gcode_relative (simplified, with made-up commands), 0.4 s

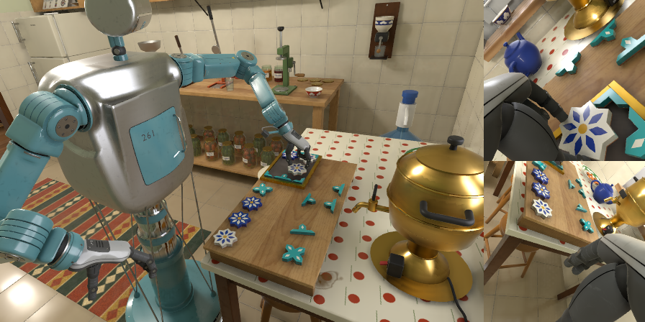R 307 -369 196, 0 0 -100, 57 82 0, 96, tips 15 -12 123, 21 106 124, 4 106 125. L 471 343 121, 0 -1 -100, -100 2 0, 31, tips 15 -15 124, 15 -77 125, 6 -45 63. Base. Camera 750 -607 694, -42 77 -48, 89 45 -8

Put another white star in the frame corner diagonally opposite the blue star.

T2 G91 G1 X-0.1 Y0.3 Z-5.6 A0.4 B0.3 C0.1 S15.5
